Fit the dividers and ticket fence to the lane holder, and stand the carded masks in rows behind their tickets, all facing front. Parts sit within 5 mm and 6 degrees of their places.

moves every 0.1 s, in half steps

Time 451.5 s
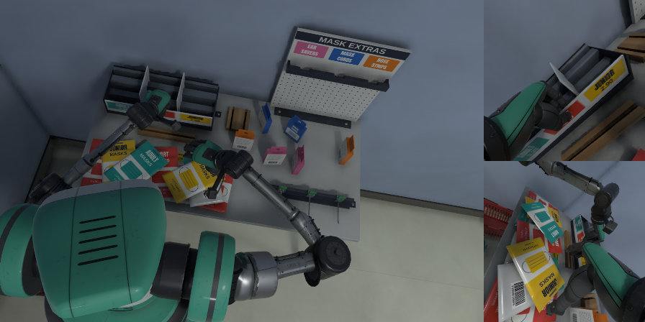C565 R504783368504599514416496554096t515480619i521610622m504611623r487613619l472608600e586743293 L469794421503599516472516405000t516462624i521447625m503449625r488452622l473450609e400778339

R476514488488534511500t500501500i500501499 L497502511
R477514487488534511500i500501499l499502498 L496508506500502500500
R478516489488534508500t502504502 L498514501
R478516489488536508500t500501501l499503498 L499518498
R478518489488534508500 L500516500
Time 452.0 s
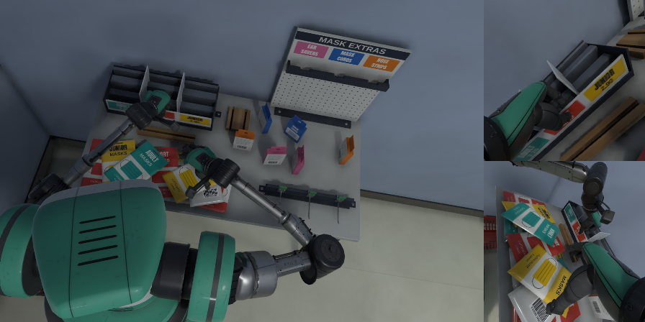C565 R498787364498600502438497579096t516482620i521611621m504612622r487612619l472609599e584748295 L469797422503599515470515406000t516462624i521447625m503449625r488452622l473450609e399778339

R484532490490526507500 L500512500
R490544494493516504500l501500500 L500510500
R495532496l501499501
R499512498500502500500 Lt500482493m501503499r500502499
hold
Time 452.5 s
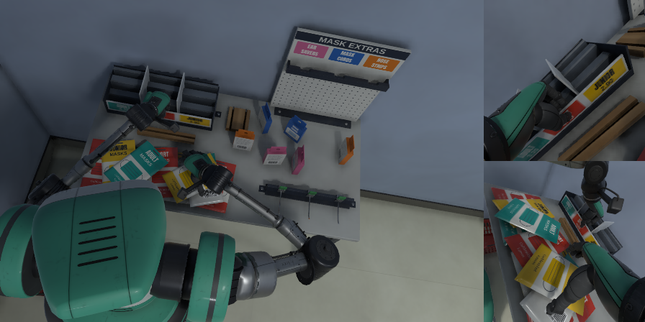C565 R496794363495600498447499585096t515482620i521611621m504612622r487612619l472610598e582752295 L469798422503599516470516406000t516462624i521447625m504449625r488452622l473450609e399779338

hold
hold
hold
R499498503
R500498504
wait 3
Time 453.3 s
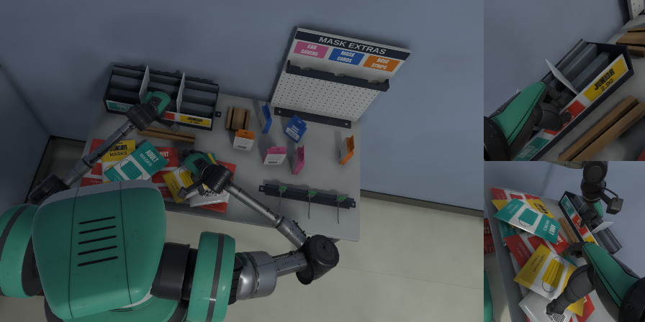C565 R496794363495600498447499585096t515482620i521611621m504612622r487612619l472610599e582752295 L469798422503599516470516406000t515462624i521447625m504449625r488451622l473450609e399779338

R498518505501502502500 L500508500t500491497i500506498m500501499r500501499
R497534508501504502500 Lt500501500i500501500m500501500r500501500
R498540505 Li500499500m500499500r500499500l500499500
R499536503t500503501i500499501m500499501r500497502l500494504 L500504500t500502500i500499500m500498500r500498500l500498500
R500524500t500509504i500493504m500493504r500491503l500490506 Lt500501500i500498500m500497500r500497500l500497500
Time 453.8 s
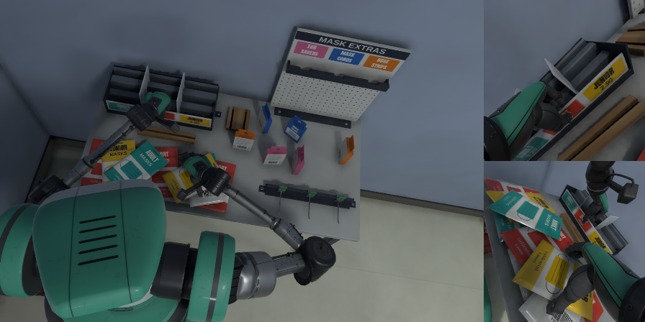C565 R496802364494600499449498586096t515483621i521611621m504611622r487611620l472606601e581755294 L469799422503599515470516406003t516464624i521445626m504447625r488450622l473448609e399779338

R500514500t500512504i500489504m500489503r500487502l500488507 L499490498t500502500i500497500m500497500r500497500l500496500
Rt500511503i500487503m500489502r500492501l500493504 L499468498t500509500i500491500m500489500r500489500l500487500
R501508497t500507502i500499501m500501500r500498501l500502499 L500446496t500508500i500491500m500489500r501491500e498484517
R501510497t499517504i500498501m500502500r500499501 L498424483t500504500r500492500e495482521
R501510497t500526505i500493502m500499500r500497501 L496412466r500494500l500495500e496484518
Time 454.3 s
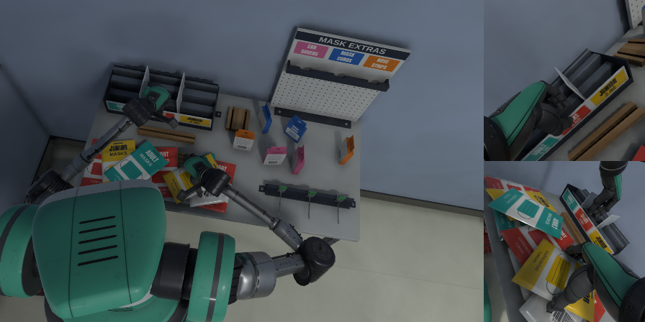C565 R496803364494600499449498586096t515484622i521607624m504607625r487606621l472601604e580756294 L469786419503599516470516406021t515472624i521436626m504435625r488439622l473435609e399776341

R502514499t500527505i500490503m500495500 L495406455
R500516500t500526505i500489503m500494501l500499500 L495406451496500497500r500497500
L502410456486502491500
Ri500488503r501495501 L511416465478504484500e518466531
R502516499l499503499 L518426475472506481500e507452539
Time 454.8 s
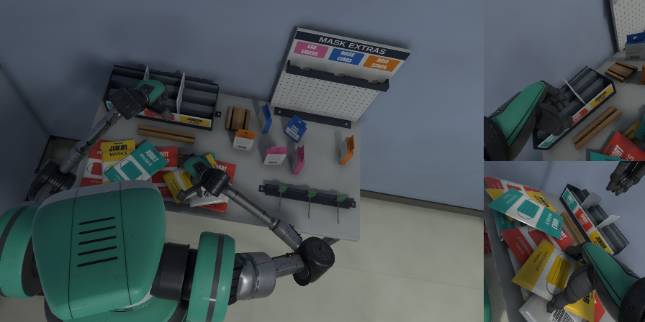C565 R496803365494600499449498586096t515484622i521606624m504605625r487605621l473598606e580756294 L470762408512599506470509405021t515471624i521435626m504435625r488435622l473433609e401771346

L519436481470506477500e501450538
L518442486470506477500e505456531
L518442486470506477500e503456528
L520442485469506475500e498454526
L520444487470506477500e502460521
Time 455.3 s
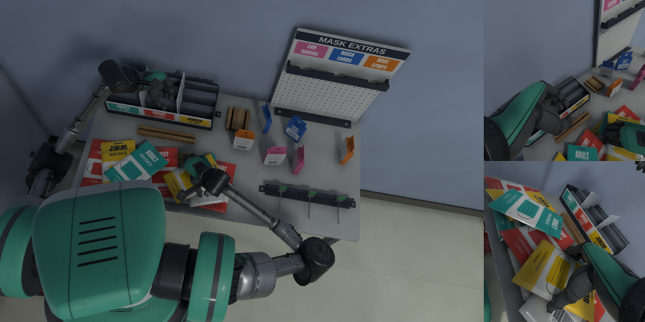C565 R496803365494600499449498586096t515484622i521606624m504605625r487605621l472601604e580756294 L476746402533592478464490407021t515471624i521435626m504435625r488435622l473433609e401758355

L517454489475504482500e504468516
L514464493481504485500e497474513
L507480496490502489500e495486507
hold
hold
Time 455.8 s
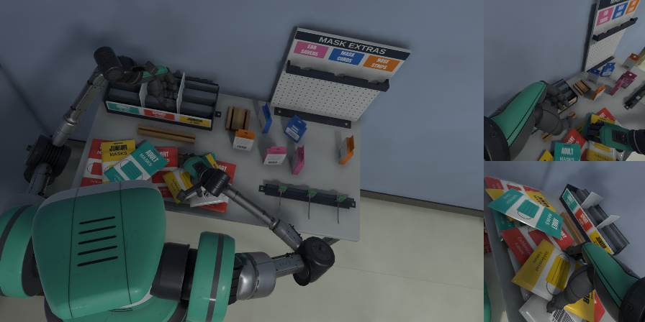C565 R496803365494600499449498586096t515484622i521606624m504605625r487605621l472601604e580756294 L478739400541585467461484409021t515471624i521435626m504435625r488435622l473433609e401753357

hold
hold
hold
L500502504
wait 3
R502510499
R502500499
R502480499e505486502
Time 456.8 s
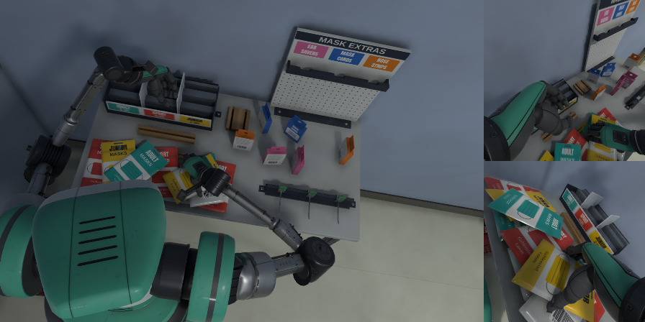C565 R496802365494600499449498586096t515484622i521606624m504605625r487605621l472601604e580756294 L478739401541585467461484409021t515471624i521435626m504435625r488435622l473433609e401753357

R500456500504500498500e506480508
R491442505510496493500
R482442509514490488500t500516502i500494501m500493501r500497501l500497502
R479454515521486485500t500510501i500496500m500493501l500495502
R481476516520488485500t500488497i500510497m500497499r500496500l500501500
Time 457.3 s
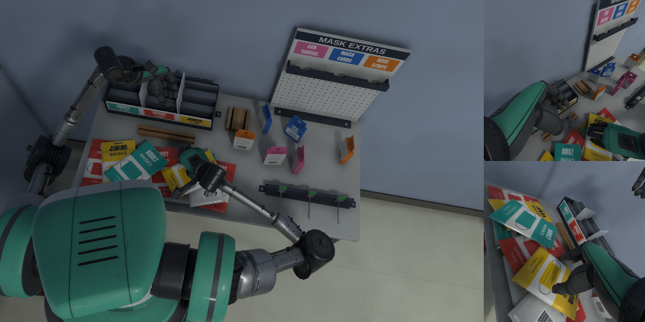C565 R493790367502600509443493582061t515515628i521586629m504597626r488599622l472598606e579754300 L478739401541585467461484409021t515471624i521435626m504435625r488435622l473433609e401753357

R490492507510494493500t500489497i500508497m500497499r500492499l500499500
R498498501t500486497i500505496m500496499r500491499l500497501
Rt500498499i500498498m500495500r499496500l500495502
Rt500503500i500505499m500498500r500499500
Rt500512500i500501501m500497500r500499500
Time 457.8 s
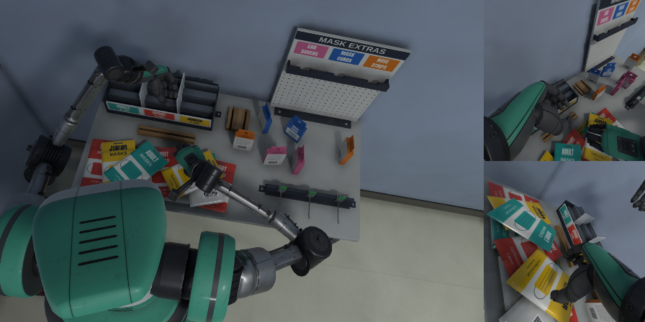C565 R492789368505599514441492580074t515503625i521593626m504591625r487591622l473590609e578755301 L478739401541585467461484409021t515471624i521435626m504435625r488435622l473433609e401753357

R502504499496502502500t500505500i500503500m500502500r500503500l499505498
R506510499492506506500t500488499i500509498m500511499r500512499l499513494
R511516499487512509500t500477497i501516496m500520498r500516497l499517492
R515520499483514511500t500476495i500514495m500517497r500515497l500513493
R513518500483512511500i500507497r500511498
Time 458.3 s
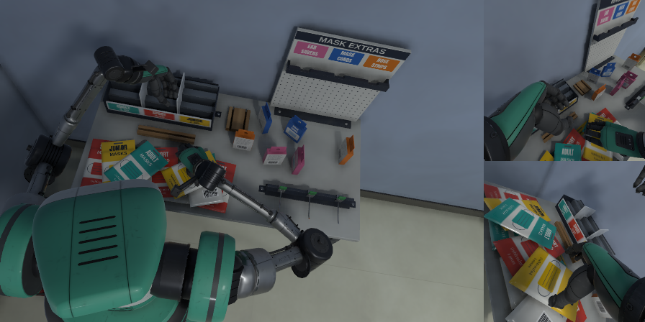C565 R494792368500600505447496585096t515489622i521609622m504608623r488607619l473603603e579755300 L478739401541585467461484409021t515471624i521435626m504435625r488435622l473433609e401753357

R511514499487510509500r500506499l500504498
R506508499492506506500
Rl499504498
Rl499503498
hold
Rl499503498
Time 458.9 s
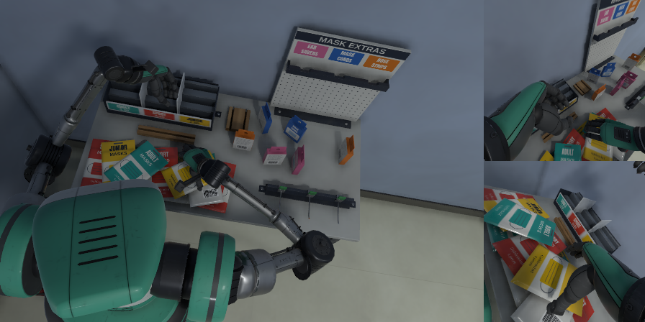C565 R495794367495600498451499587096t515482620i521611621m504612622r488613618l472608600e580755298 L478739401541585467461484409021t515471624i521435626m504435625r488435622l473433609e401753357

hold
R499500498
Rl501500500
Rl500499500
hold
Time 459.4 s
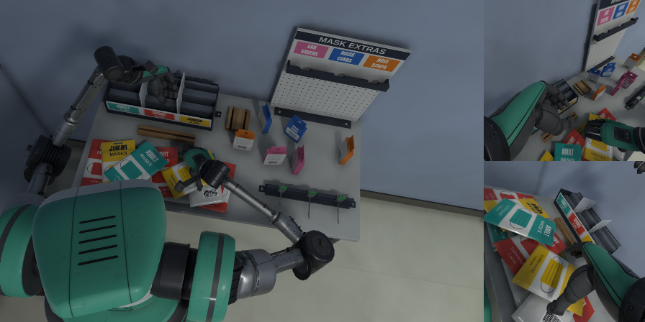C565 R495794367495600498451499587096t515482620i521611621m504612622r488613618l472608599e580755298 L478739401541585467461484409021t515471624i521435626m504435625r488435622l473433609e401753357

Rl500501499
hold
R499506498
R496524500
R494536501503500501500l499503498
R496538502
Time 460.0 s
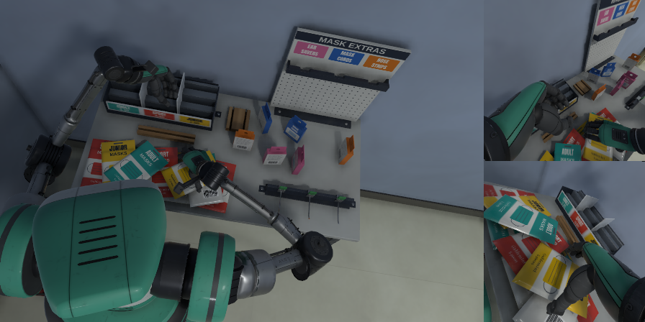C565 R495798367495600499451499587096t515482620i521611621m504612622r488613618l473608600e579757298 L478739401541585467461484409021t515471624i521435626m504435625r488435622l473433609e401753357

R500532500t500503502i500497502m500497502r500496502l500493504
R499522498t500509504i500492504m500491503r500490503l500488507
R500510500t500511504i500489504m500489503r500488503l500488507
R500506500t500505501i500496501m500490501r500491501
R502508499t500507502i500499500m500502500r500498501l499506497
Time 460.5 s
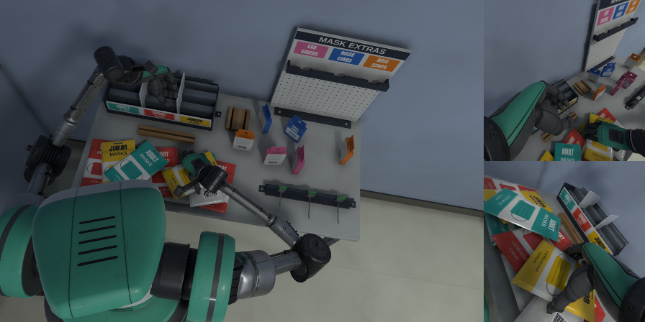C565 R494803368495600499451498587096t515482621i521605624m504604625r487604621l472596607e578758297 L478739401541585467461484409021t515471624i521435626m504435625r488435622l473433609e401753357

R502510499t500517504i500497501m500502500r500501500
R502512499t500526505i500492502m500499500
R502514499t500524505i500491503m500496501r500496501
R500516500t500524504i500490503m500495501
R501516502r500494502l501499500
Rt501524505i500488504m500494501l501499501
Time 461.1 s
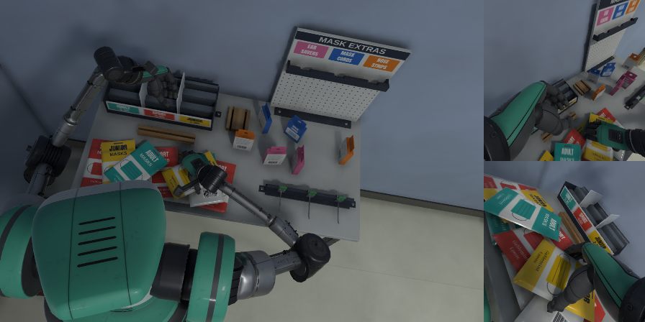C565 R494803367495600498451499587096t515485621i521606624m504606625r487606621l472602604e578758297 L478739400541585467461484409021t515471624i521435626m504435625r488435622l473433609e401753357

Rt501524505
hold
R502514499
R502508499
R502496499
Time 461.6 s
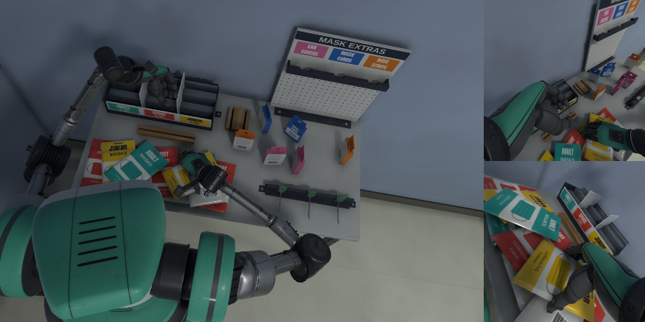C565 R494803367495600499451499587096t515484622i521606624m503605625r487605621l472601604e578758297 L478739400541585467461484409021t515471624i521435626m504435625r488435622l473433609e401753357

R500474500
R497450504504498498500
R490438507512494492500
R483444511518490486500
R480460513522486482500t498524505m501494501r501496501
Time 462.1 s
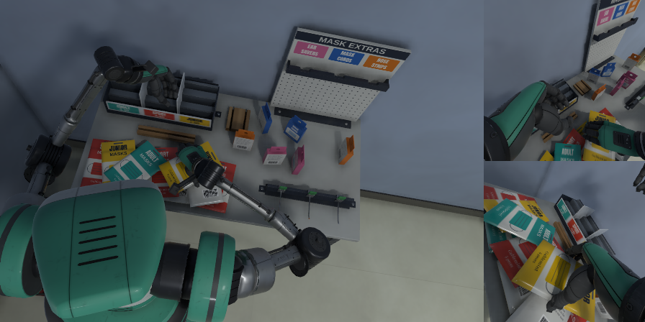C565 R492790369502600508446494584096t516485622i521606624m503605625r487605621l472601604e578757301 L478739401541585467461484409021t515471624i521435626m504435625r488435622l473433609e401753357

R476474515525484478500
R477480516525482478500
R477480516526482480500
R477480516526484480500
R476480515526484480500
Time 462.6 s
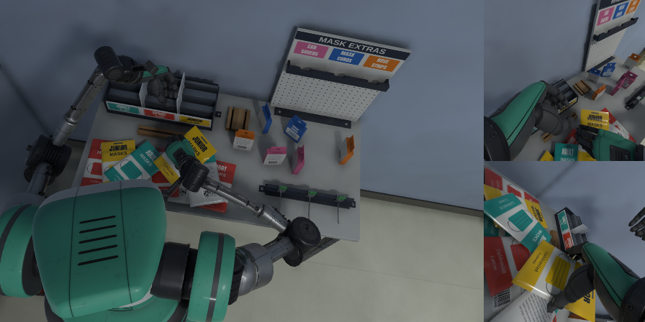C565 R487785375517593533432487572096t515485622i521606624m504605625r488605621l472601604e573759309 L478739401541585467461484409021t515471624i521435626m504435625r488435622l473433609e401753357

R477482516525484478500
R479482515525482478500e486498525
R479482515526482480500e489496522
R479482515526484480500t500524504r500496501e488498520
R477482516526484480500 L500498500
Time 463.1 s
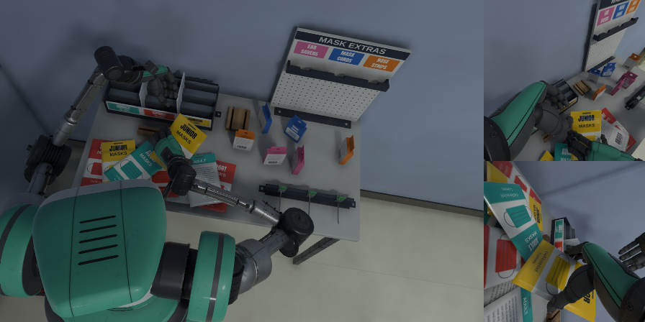C565 R481779380527578557419487557096t515485622i521606624m504605625r488605621l472601604e568760315 L478739401541585467461484409021t515471624i521435626m504435625r488435622l473433609e401753357

R479482515526482480500
R479484515525482478500
R480484517527484477500t499522504i499486504r500495501 L500500500
R480484517526484480500
R480482517526482480500
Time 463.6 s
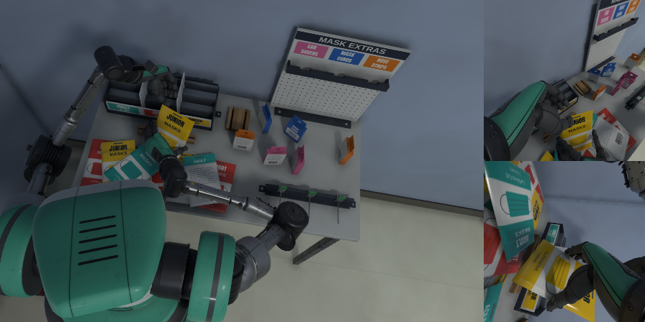C565 R476774386530556578409492540096t516486622i521606624m504606625r487606621l472601604e565759319 L478739401541585467461484409021t515471624i521435626m504435625r488435622l473433609e401753357

R481482516526482480500
R480486515524484481500
R484488513520486483500 L500500500
R489490510514490488500
R496496505506496495500
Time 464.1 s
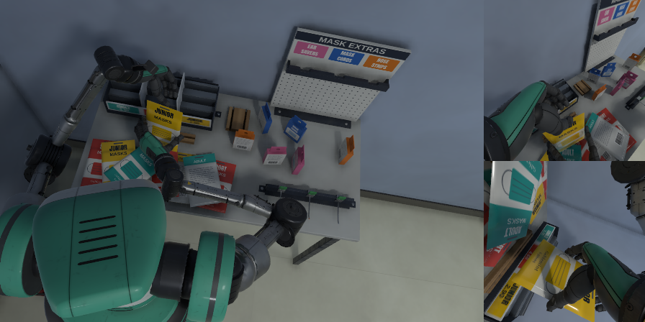C565 R472770390526536589404500528096t516486622i521606624m504606625r487606621l472601604e564758322 L478739401541585467461484409021t515471624i521435626m504435625r488435622l473433609e401753357

Rt498521504i500486504
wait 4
L499498498
hold
L501498497
hold
hold
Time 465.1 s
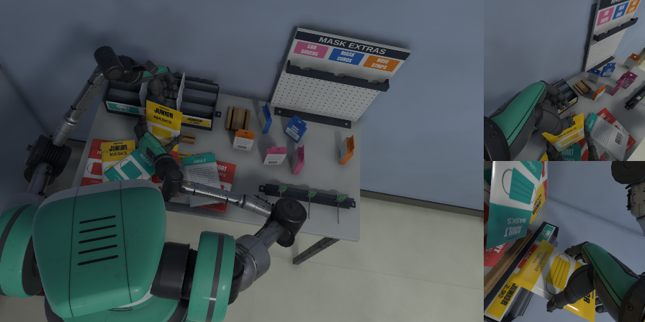C565 R472770390526536589404500528096t515485622i521606624m504606625r488606621l472601604e564758322 L478739401541585467461484409021t515471624i521435626m504435625r488435622l473433609e401753357

L496510493503502501500t500499500i500502500m500501500r500502500l500501500
L494522488504502500500t500498500i500503499r500506500l500506500
L493532486504500500500t500491498i500506498m500502499
L494534488t499497500i500505500m500504500l500503500
L497534490t499498501i500502501r500505500l500504500
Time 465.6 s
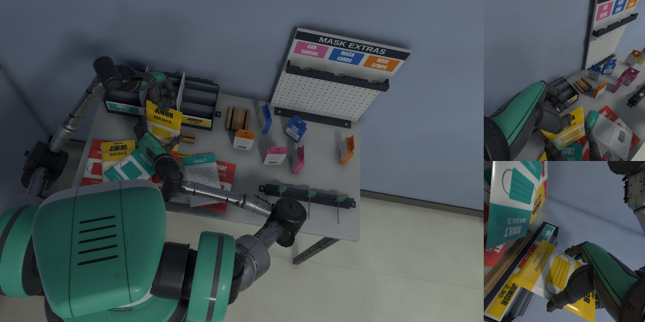C565 R472770390526536589404500528096t515485622i521606624m504606625r488606621l472601604e564758322 L477745398541586469461486409012t515466623i521441625m504437625r488440622l473438609e398758354

Rt497522504r500494501 L498530492i500502501m500504501r500505500l500504500
L499520494t500497500i500505500m500505500r500505500l500504500
Lt500495500i500506500m500505500r500505500l500504500
L499502498t500495500i500506500m500505500r500504500l500504500
Lt500496500i500505500m500505500l500504500
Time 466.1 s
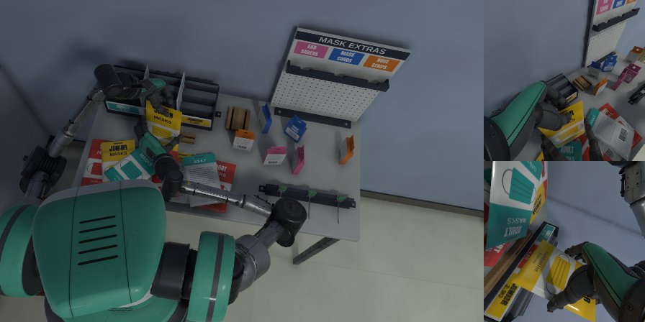C565 R472770390526536589404500528096t515485622i521606624m504606625r487606621l472601604e564758322 L477750397540586469461486409003t515463625i521446626m504445625r488448622l473444609e396761352

Lt500499500i500502500m500503500r500502500l500503500
L500500500t501491497i499506497m500501499r500503500l500504500
R500498500t499515503i500490503m500495500r500495501 Lt502483494i499510496m500502498
R500496500t500505501i500497501m500498500r500498501 L500498500t502478491i499511495m500503498
R500494500t500499500i500501500m500501500r500501500 L500496500i499510495m500503498
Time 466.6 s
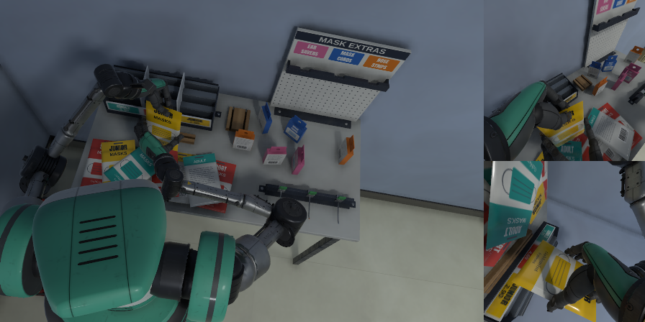C565 R472770390526536589404500528096t515485622i521606624m504606625r487606621l472601604e564758322 L477750397540586469461486409000t515462624i521449626m504449624r488452622l472449609e396761353

R499494498i500501500m500501500r500501500l500502499 L500494500t502476491i499512495m500503499r500502500l500502500
R498494496t500499500i500503499m500502499r500502500l500503498 L502494504t502477491r500503498
R494494485495502503500t500496498i500507496m500506497r500505498l500507495 L507488519i500510496r501505497
R486494473490504507500t500495497i500506496m500506496r500506497l500507495 L517480538504498498500
R483502475481508512500t500498498i500503498m500503498r500504498l499508495 L536466540514494497500
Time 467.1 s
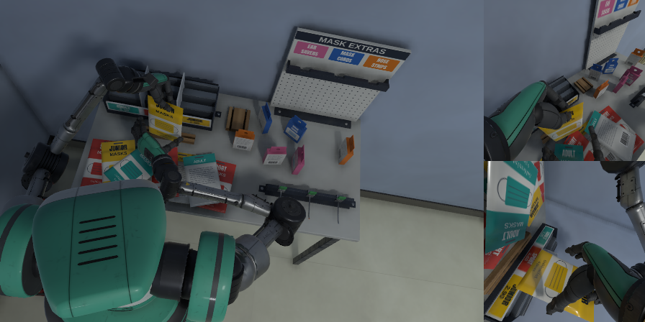C565 R470769387526540588404498529096t515481620i521609623m504612622r487611619l473605602e563759323 L479747401541586470461487409000t515462625i521450625m504450624r487452622l472451609e399758355

R479510481474510516500i500502498e473508518 L553456533524488494500r501502499
R479514486471512517500t500502500e472508519 L563450522529484492500e517468516
R479516486471512517500i500503498l499500500 L564452519532482492500e510464515
R479516486469512518500i500504498l500499500 L562460538528484493500e508450520
R477514487470512520500 L558470560521486493500e511438521
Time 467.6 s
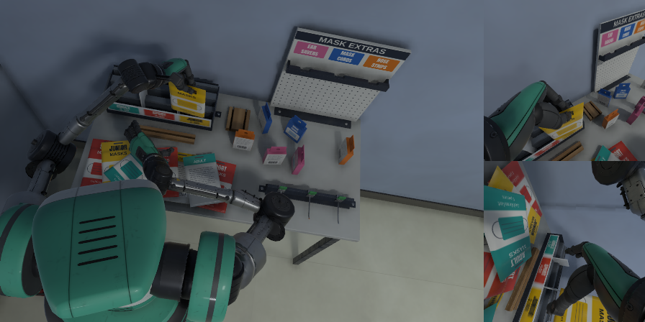C565 R465773382527565571409493541096t515482619i521607623m504612622r487613619l472609599e555762327 L495736411547588497473511404000t515462625i521450625m504450624r488451622l472451609e404748359

R478516489472512519500 L537486571e517450516
R480516488471512517500 L518496565501496497500e522468509
R480516488469512518500t500500501 L505502540
R480514488472512519500
R479516486472512519500
